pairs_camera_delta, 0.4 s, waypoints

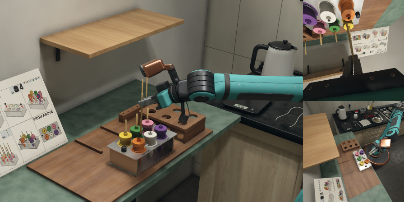R -26 5 1672, -79 23 56, -46 37 -80, 4. Camera 1885, 4 -90 -43

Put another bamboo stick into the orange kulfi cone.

position x=-9 y=+57 z=+18 rotation rx=-0.2 ry=-0.2 rz=-0.1 grip=-4
